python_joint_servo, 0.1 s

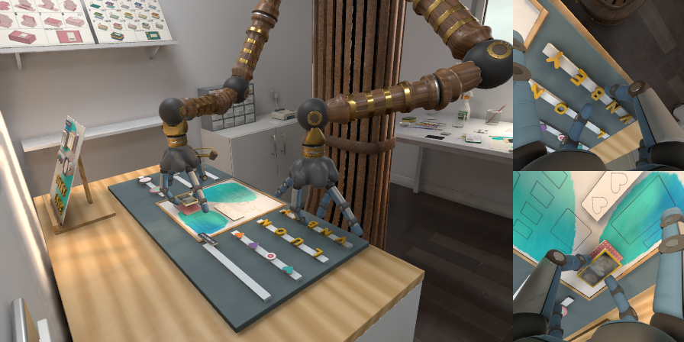R joints 9 26 -41 75 17 -95 31, 673 -43 56, 0 0 -100, 100 0 0, 43, tips 0 -32 179, 135 0 167, 0 30 179, -134 0 166. L joints 85 51 -122 112 42 -81 42, 464 326 56, 0 0 -100, -100 0 0, 38, tips 0 29 179, 146 0 158, 0 -28 179, -146 0 157. Torso joints 614. Base. Camera 1046 874 505, -55 -75 -36, -79 60 -6
right.servo_j([0.150, 0.455, -0.715, 1.309, 0.293, -1.654, 0.542])
right.gripper.move(0.043)
right.move_thumb(0.000, -0.032, 0.179)
right.move_index(0.135, 0.000, 0.167)
right.move_middle(0.000, 0.030, 0.179)
right.move_ring(-0.134, 0.000, 0.166)
left.servo_j([1.491, 0.894, -2.130, 1.950, 0.730, -1.418, 0.731])
left.gripper.move(0.038)
left.move_thumb(0.000, 0.029, 0.179)
left.move_index(0.146, 0.000, 0.158)
left.move_middle(0.000, -0.028, 0.179)
left.move_ring(-0.146, 0.000, 0.157)
torso.move(0.614)
base.move(0.000, 0.000, 0.000)

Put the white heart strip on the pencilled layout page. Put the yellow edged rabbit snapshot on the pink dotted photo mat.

right.servo_j([0.148, 0.454, -0.714, 1.298, 0.292, -1.643, 0.540])
right.gripper.move(0.028)
right.move_thumb(0.000, -0.030, 0.178)
right.move_index(0.135, 0.000, 0.166)
right.move_middle(0.000, 0.028, 0.178)
left.servo_j([1.490, 0.888, -2.136, 1.937, 0.724, -1.409, 0.728])
left.move_index(0.146, 0.000, 0.157)
left.move_middle(0.000, -0.029, 0.179)
